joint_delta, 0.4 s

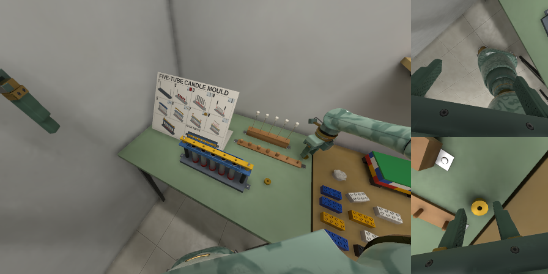R joints 58 73 -74 71 109 -81 14, 416 -579 835, -2 -1 -100, 10 -99 0, 41. L joints 140 60 -106 114 164 -127 99, 384 287 1204, 0 1 -100, 0 -100 -1, 110. Torso joints 343. Base. Camera 141 -16 1378, 66 -14 -74, -21 -98 0

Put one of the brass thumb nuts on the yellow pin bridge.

R481480498472490529480500 B500500500
